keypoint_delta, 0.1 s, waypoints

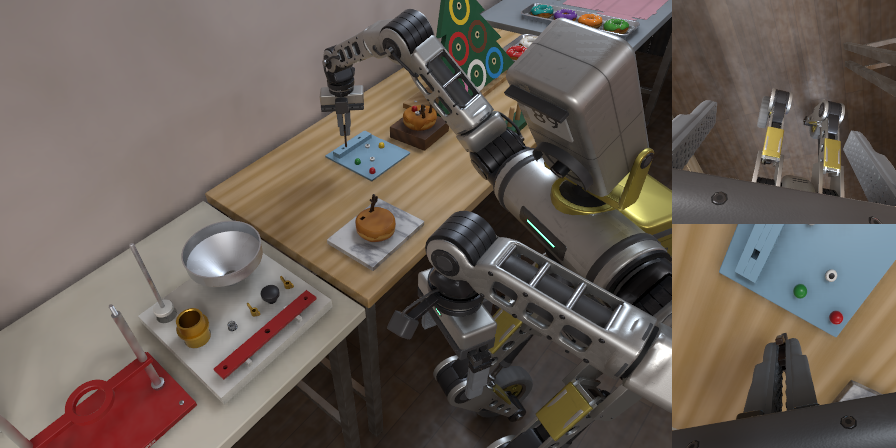R -47 773 1218, -1 100 0, 100 1 -4, 5. L 100 627 408, 0 100 0, -35 0 94, 110. Base. Camera 909, -6 67 74, 100 9 0

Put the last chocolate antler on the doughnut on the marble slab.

R506491443500500485502500515 L500500500 B500500500
